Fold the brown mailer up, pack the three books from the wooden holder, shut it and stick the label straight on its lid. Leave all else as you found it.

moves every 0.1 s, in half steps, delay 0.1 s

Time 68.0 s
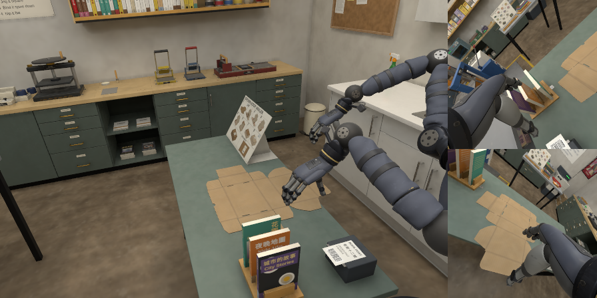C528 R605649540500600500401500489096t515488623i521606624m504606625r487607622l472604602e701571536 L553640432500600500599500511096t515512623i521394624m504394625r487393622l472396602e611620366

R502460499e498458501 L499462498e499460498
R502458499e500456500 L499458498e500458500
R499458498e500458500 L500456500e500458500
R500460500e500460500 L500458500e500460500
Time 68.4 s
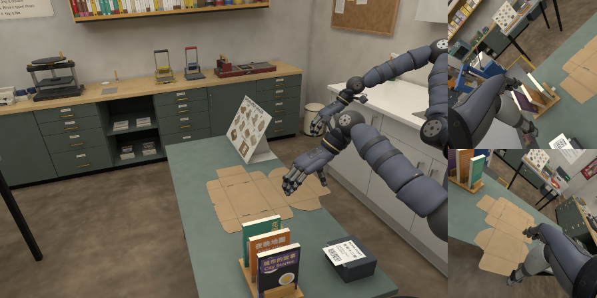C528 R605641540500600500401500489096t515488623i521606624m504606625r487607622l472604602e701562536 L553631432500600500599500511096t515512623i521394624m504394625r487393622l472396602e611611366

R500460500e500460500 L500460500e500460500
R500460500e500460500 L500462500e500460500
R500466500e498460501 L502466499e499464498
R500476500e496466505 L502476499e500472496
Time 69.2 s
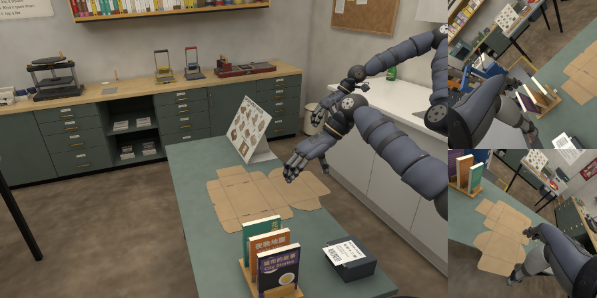C528 R605630540500600500401500489096t515488623i521606624m504606625r487607622l472604602e700549536 L553621432500600500599500511096t515512623i521394624m504394625r487393622l472396602e611599366

L500496500
hold
L501500497
L501510495502502499500
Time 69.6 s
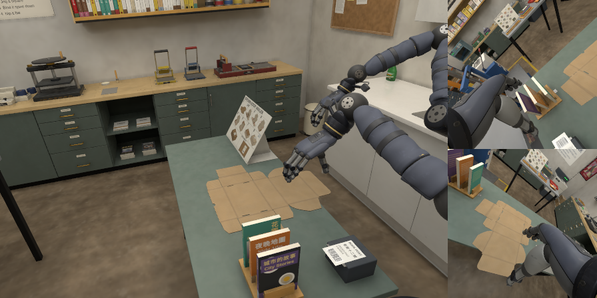C528 R605630540500600500401500489096t515488623i521606624m504606625r487607622l472604602e700549536 L553620432500600500599500511096t515512623i521394624m504394625r487393622l472396602e611598366

L502520487503504498500
L503530482505506497500e499540475
R501498497e500500500 L505540474507508496500e501558467
L508552467509508495500e506572456
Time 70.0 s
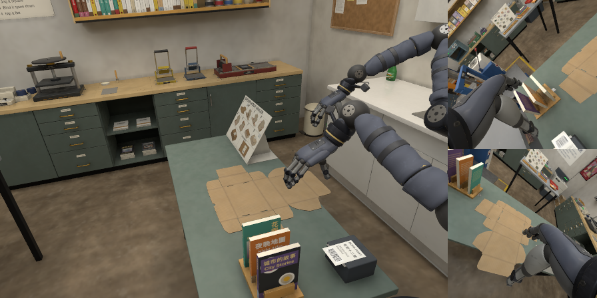C528 R605630540500600500401500489096t515488623i521606624m504606625r487607622l472604602e700549536 L554625430502600503600498508096t515512623i521394624m504394625r487393622l472396602e611603362

L509558457511510496500e511580449
L514564450512510497500e519586442
L519568442511508498500e530594438
L524568432510506501500e541596436
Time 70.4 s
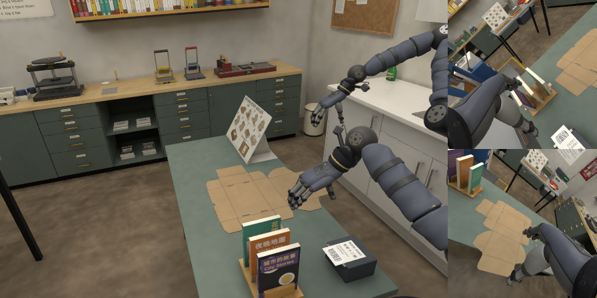C528 R605630540500600500401500489096t515488623i521606624m504606625r487607622l472604602e700549536 L556638421504599511600496500096t515512623i521394624m504394625r487393622l472396602e614620352

L530570426509504504500e553598433
L538570419508504505500e564594431
L545566415503502505500e574588432
L550562412500500507500e583578436
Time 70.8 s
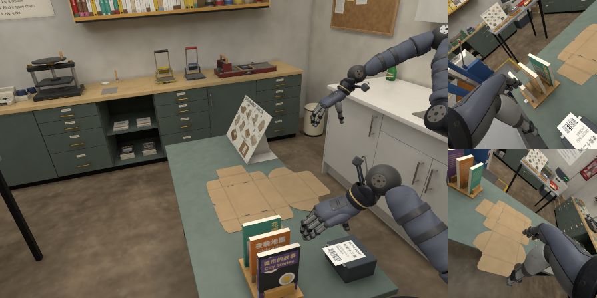C528 R605630540500600500401500489096t515488623i521606624m504606625r487607622l472604602e700549536 L563653404502599517600499497096t515512623i521394624m504394625r487393622l472396602e625640337

L553556414498500508500e589568439
L560548417493500509500e592558443
L561540423492500510500e590546448
L560530429489500509500e586532453
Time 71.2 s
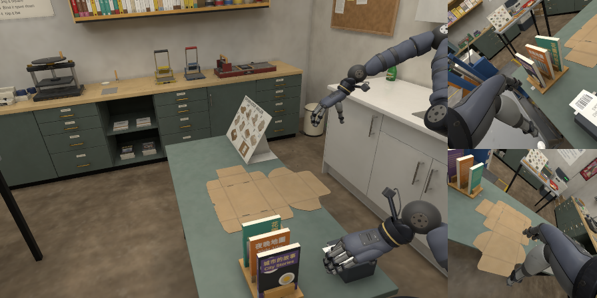C528 R605630540500600500401500489096t515488623i521606624m504606625r487607622l472604602e700549536 L575664386495599514600506497096t515512623i521394624m504394625r487393622l472396602e644656324

L558524437488500507500e579522457
L552518447488502507500e570514465
L545512459490502506500e560508471
L539506467489502504500e547502477
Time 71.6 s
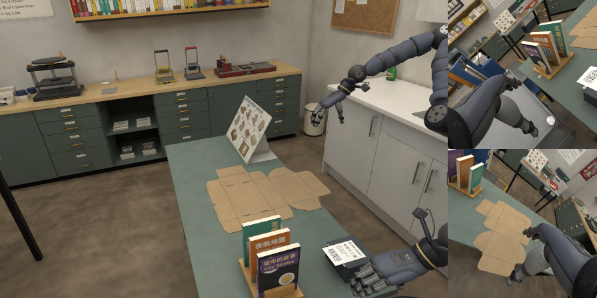C528 R605630540500600500401500489096t515488623i521606624m504606625r487607622l472604602e700549536 L587669373488599506599512495096t515512623i521394624m504394625r487393622l472396602e662661315

L531504477492502502500e534500482
L520502486494502501500e522500489
hold
L502500499
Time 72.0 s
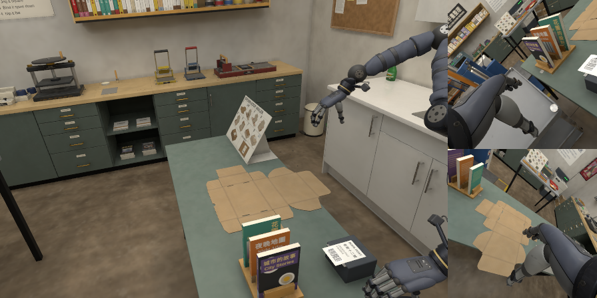C528 R605630540500600500401500489096t515488623i521606624m504606625r487607622l472604602e700549536 L593670369486599501599514493096t515512623i521394624m504394625r487393622l472396602e670661311

hold
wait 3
R495502496499498503500
R486506488497494507500
R473510479495490510500e487514517
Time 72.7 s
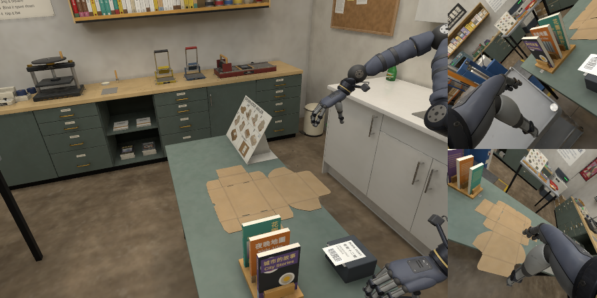C528 R604630540499600500401499489096t515488623i521606624m504606625r487607622l472604602e700550537 L593670369486599501599514493096t515512623i521394624m504394625r487393622l472396602e670661311

R464512471493488516500e483518522
R455512460494486520500e480528528
R448512452491484524500e478538537
R444514445489484528500e471548541
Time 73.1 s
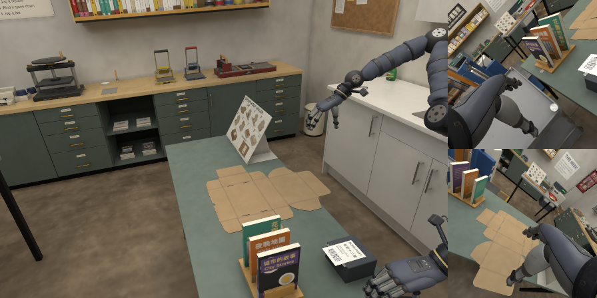C528 R597632533489599495403488480096t515488623i521606624m504606625r487607622l472604602e697554541 L593670369486599501599514493096t515512623i521394624m504394625r487393622l472396602e670661311

R439514441488486531500e467556546
R434510437487490533500e462564546
R433508435487492536500e459572544
R436508433487496536500e455582541
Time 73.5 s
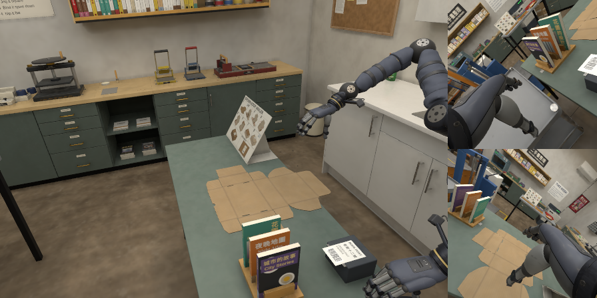C528 R583635520469594484410466473096t515488623i521606624m504606625r487607622l472604602e689565551 L593670369486599501599514493096t515512623i521394624m504394625r487393622l472396602e670661311

R440508436488502535500e453590538
R443506436489508532500e450598533
R449512442489512525500e447602525
R455518445491516520500e445608517
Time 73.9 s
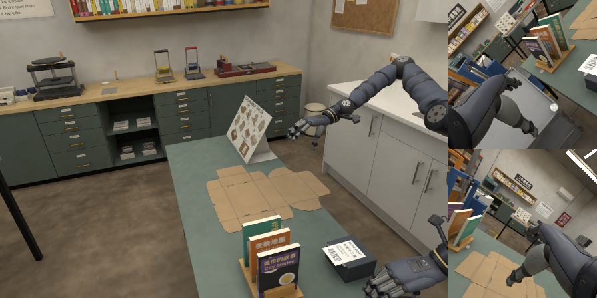C528 R569636506447581477422442477096t515488623i521606624m504606625r487607622l472604602e679583558 L593670369486599501599514493096t515512623i521394624m504394625r487393622l472396602e670661311

R464526447494518513500e444610508
R473532447496520505500e445610498
R481540449498520497500e446610488
R491546447501518490500e447606478
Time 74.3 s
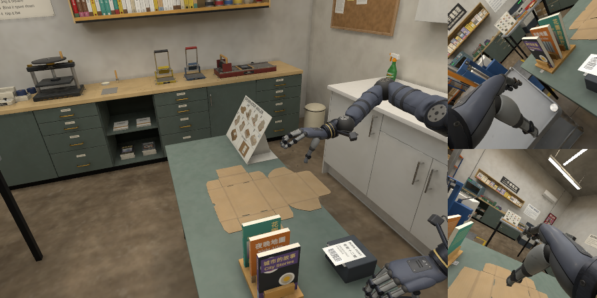C528 R560641495437575480425434491096t515488623i521606624m504606625r487607622l472604602e667607560 L593670369487599501599513493096t515512623i521394624m504394625r487393622l472396602e670661311

R504552444504514484500e452604471
R513552441505508478500e457600463
R523554437507504473500e460596456
R530552438509500472500e462586453
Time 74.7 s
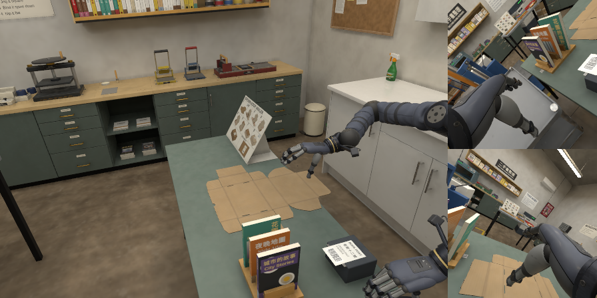C528 R561652483444582488418444497096t515488623i521606624m504606625r487607622l472604602e657629554 L593670369487599501599513493096t515512623i521394624m504394625r487393622l472396602e670661311

R536548436510494470500e467578450
R542540438510490470500e472570449
R544534441509486472500e476562449
R542528446508484474500e480554451
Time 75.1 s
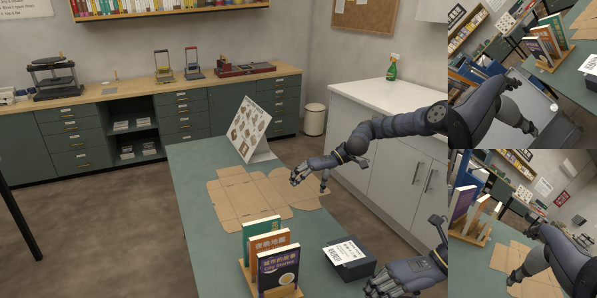C528 R569663470463593493408463491096t515488623i521606624m504606625r487607622l472604602e650646544 L593670369486599501599514493096t515512623i521394624m504394625r487393622l472396602e670661311

R541522452508484479500e483546456
R536516459508486481500e485536463
R532512467505486485500e489528467
R525508476504488488500e493522474
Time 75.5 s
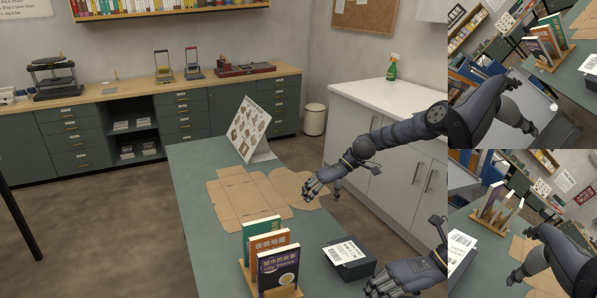C528 R579668459480598495404480479096t515488623i521606624m504606625r487607622l472604602e646656534 L593670369487599501599513493096t515512623i521394624m504394625r487393622l472396602e670661311

R519506484502492492500e496514481 L500500500
R509502492e497506490
hold
R500500500500500500500
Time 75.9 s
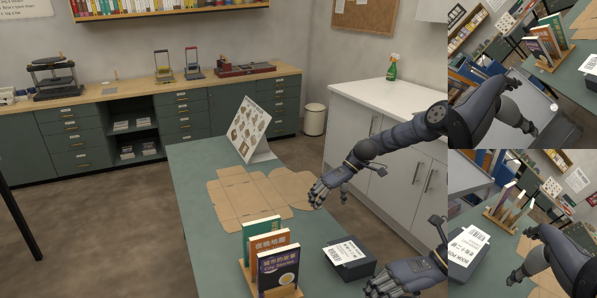C528 R583670456486599496405486472096t515488623i521606624m504606625r487607622l472604602e646660530 L593670369487599501599514493096t515512623i521394624m504394625r487393622l472396602e670661311

hold
hold
Le504508507
Le509530530
R500500500 Le513552553
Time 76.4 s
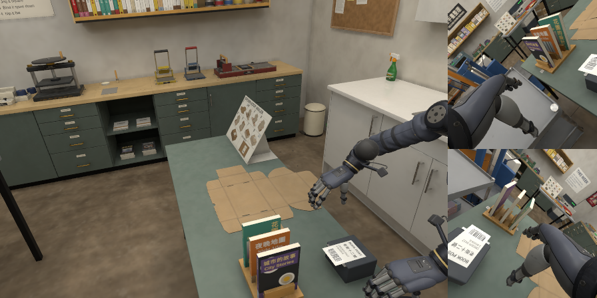C528 R583670455486599496405486472096t515488623i521606624m504606625r487607622l472604602e646660530 L593670368486599501599514493096t515512623i521394624m504394625r487393622l472396602e670662311

Le513560569
Le512558574
Le511552580
Le508546584
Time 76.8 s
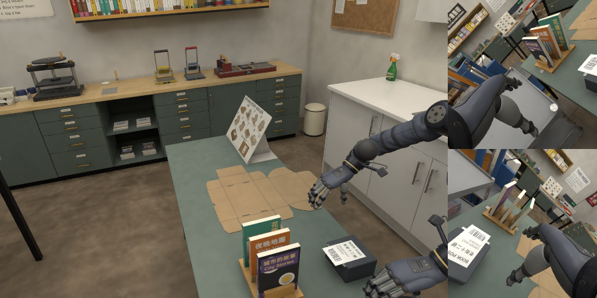C528 R583670456486599496405486472096t515488623i521606624m504606625r487607622l472604602e646660530 L593670369486599501599514493096t515512623i521394624m504394625r487393622l472396602e672673325

Le507540589
Le506536592
Le503528594
Le500522593
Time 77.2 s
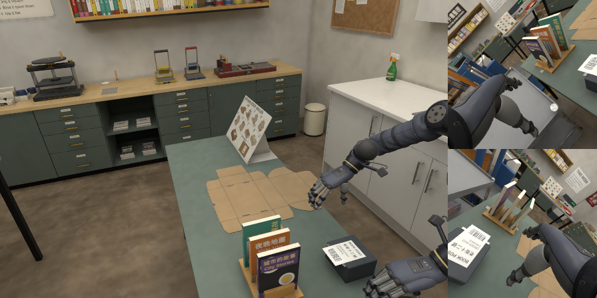C528 R583670455486599496405486472096t515488623i521606624m504606625r487607622l472604602e646659530 L593670369487599501599514493096t515512623i521394624m504394625r487393622l472396602e674682344

Le499514580
hold
hold
hold
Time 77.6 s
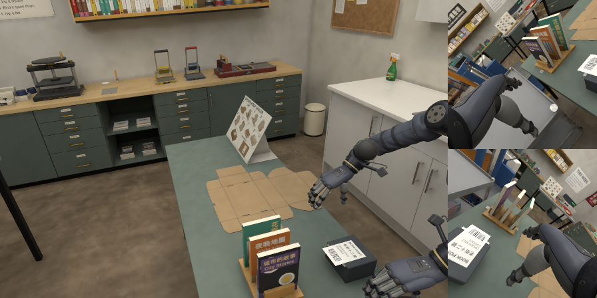C528 R583670456486599496405486472096t515488623i521606624m504606625r487607622l472604602e646660530 L593670369486599501599514493096t515512623i521394624m504394625r487393622l472396602e674685359

hold
hold
Re504516488
Re514540466
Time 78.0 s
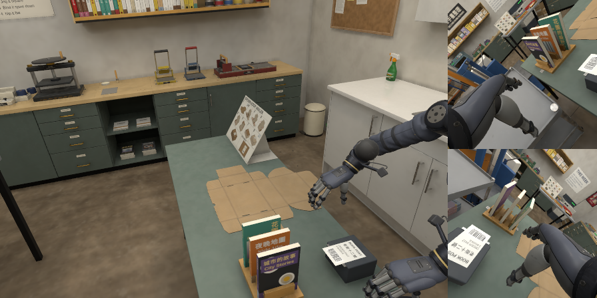C528 R583670456486599496405486472096t515488623i521606624m504606625r487607622l472604602e646660530 L593670369486599501599514493096t515512623i521394624m504394625r487393622l472396602e674685359

Re523556444
Re526558435
Re525556429
Re525552425
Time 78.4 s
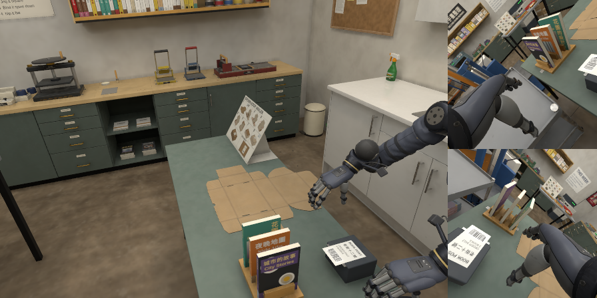C528 R583670455487599496405486472096t515488623i521606624m504606625r487607622l472604602e650670520 L593670369486599501599514493096t515512623i521394624m504394625r487393622l472396602e674685359

Re524546420
Re522540417
Re520534413
Re517526420
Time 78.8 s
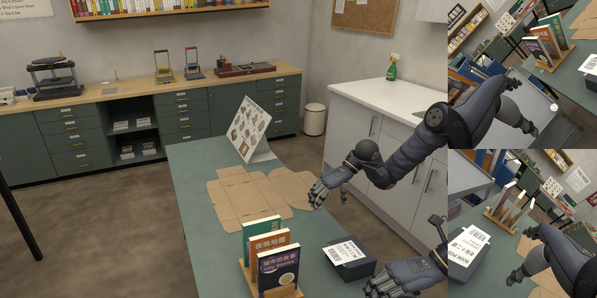C528 R583670456487599495405486472096t515488623i521606624m504606625r487607622l472604602e655680504 L593670369487599501599514493096t515512623i521394624m504394625r487393622l472396602e674685359

hold
hold
hold
hold
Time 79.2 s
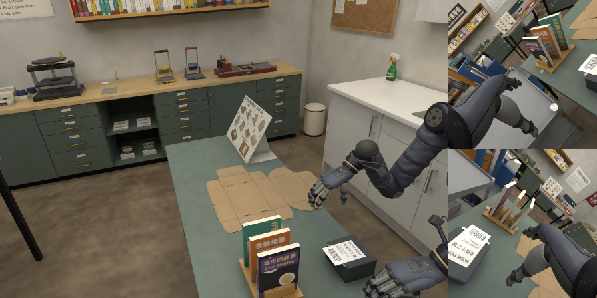C528 R583670455487599496405486472096t515488623i521606624m504606625r487607622l472604602e658684493 L593670368486599501599514493096t515512623i521394624m504394625r487393622l472396602e673685359

B499500497
B498500491
B496500483
B495500476
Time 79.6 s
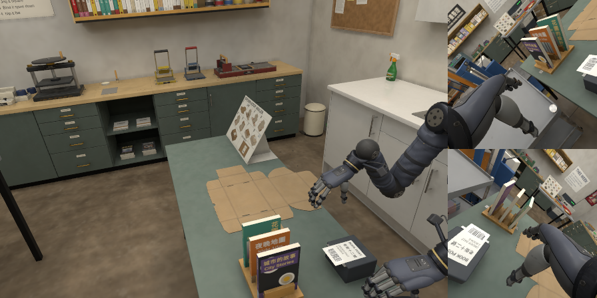C528 R584670457486599496405486474096t515488623i521606624m504606625r487607622l472604602e659684494 L592670370487599501599514492096t515512623i521394624m504394625r487393622l472396602e673685359

R502500503500500500500 B493500469
B491500462
L501500502 B489500455
B488501448
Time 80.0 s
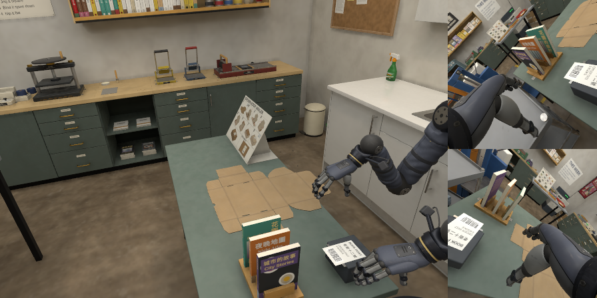C528 R591670470486599498402486483096t515488623i521606624m504606625r487607622l472604602e668684498 L591670382487599502597513482096t515512623i521394624m504394625r487393622l472396602e670685362

B487501442
R501500502 L499498503 B486501438
R501500502 B484501433
L500500500 B483501428
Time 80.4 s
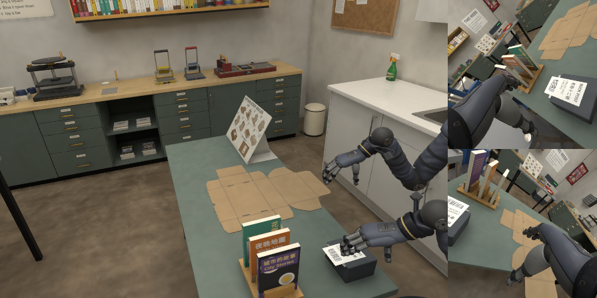C528 R607670489486599500401486501096t515488623i521606624m504606625r487607622l472604602e687684504 L591670403487599505593513465096t515512623i521394624m504394625r487393622l472396602e666685369

R503498501 B483501424
B482501422
B481502419
B480502417
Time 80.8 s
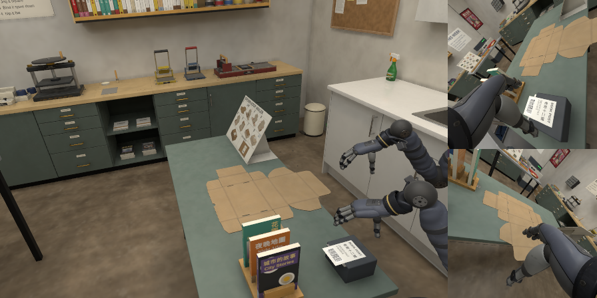C528 R632670510486599503404486523096t515488623i521606624m504606625r487607622l472604602e712683506 L596670430489599507583513445096t515512623i521394624m504394625r487393622l472396602e662685379

B480502416
B481502416
B481502415
B480502416
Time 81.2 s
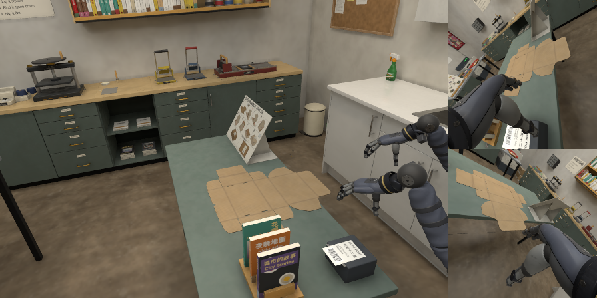C528 R664670526487599507413486547096t515488623i521606624m504606625r487607622l472604602e741683501 L610670457491599510566513426096t515512623i521394624m504394625r487393622l472396602e660685391

B481502418
B482502421
B482502423
B482502427
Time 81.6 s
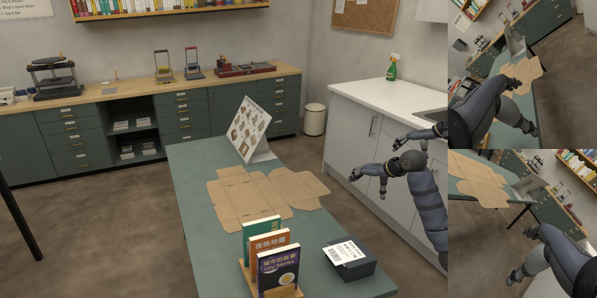C528 R698670532489599509427486567096t515488623i521606624m504606625r487607622l472604602e767683490 L629670479493599512546513412096t515512623i521394624m504394625r487393622l472396602e662685404

B484501430
B485501435
B486501439
B487501445
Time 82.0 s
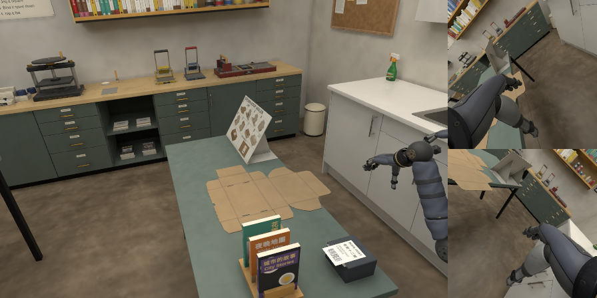C528 R727670531492599511442486580096t515488623i521606624m504606625r487607622l472604602e786683475 L648670493496599513527513405096t515512623i521394624m504394625r487393622l472396602e665685413

B489501451
R497500499 L499500498 B490501457
B492501463
B493501470
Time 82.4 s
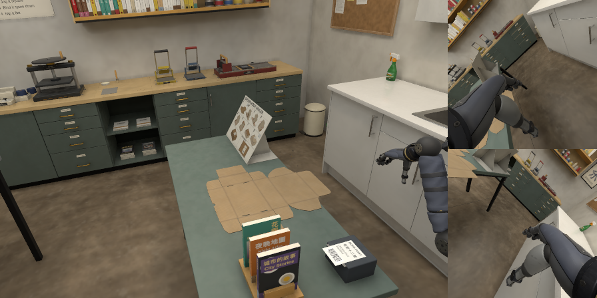C528 R747670527493599512454486588096t515488623i521606624m504606625r487607622l472604602e798684463 L663670501498599513513514402096t515512623i521394624m504394625r487393622l472396602e669685419

B495501478
R498500501 L497500499 B497501485
hold
B501501497
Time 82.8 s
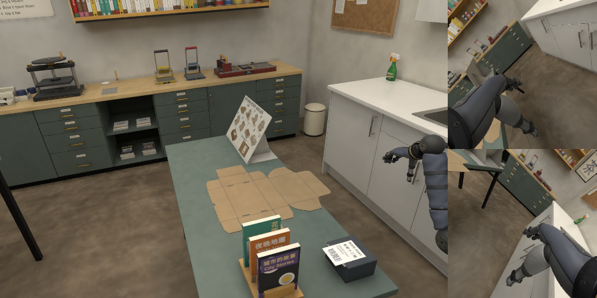C528 R754670525494599513459486590096t515488623i521606624m504606625r487607622l472604602e802684456 L670670503499599514507514401096t515512623i521394624m504394625r487393622l472396602e671685422

R498500501 B504501499
B508501499
B512501499
B516501498
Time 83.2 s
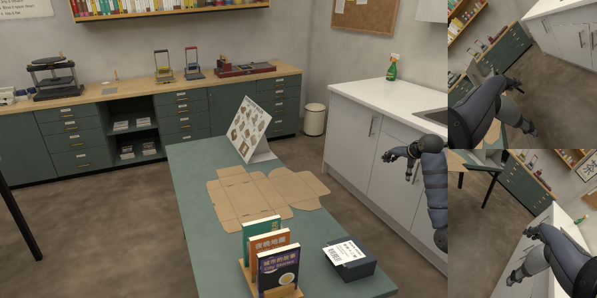C528 R753669527494599513459486590096t515488623i521606624m504606625r487607622l472604602e802683458 L669669505499599514508514401096t515512623i521394624m504394625r487393622l472396602e671685423

B520501497
B523500496
B527500495
R500500500 B531500495
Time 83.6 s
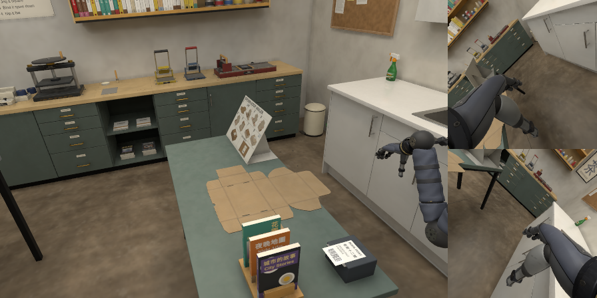C528 R750670536494599513458486590096t515488623i521606624m504606625r487607622l472604602e800683466 L666670513499599514508514401096t515512623i521394624m504394625r487393622l472396602e668685430

B534500495
B537500494
B541500494
B544499494
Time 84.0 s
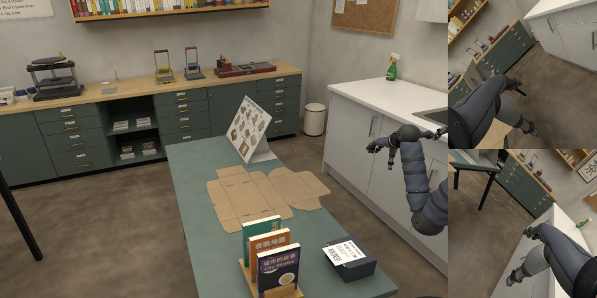C528 R746670550494599513458486590096t515488623i521606624m504606625r487607622l472604602e796683480 L662670528499599514508514401096t515512623i521394624m504394625r487393622l472396602e665685444

B547499495
B550499497
B554499498
B556499498
